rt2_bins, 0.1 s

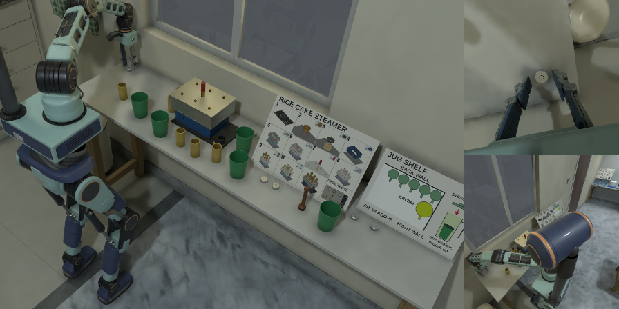R 634 277 34, -1 -1 -100, 6 100 -1, 48. Base. Camera -762 -1148 1308, 63 36 -69, 55 -83 6

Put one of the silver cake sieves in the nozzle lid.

0 128 128 126 128 128 128 167 128 128 128
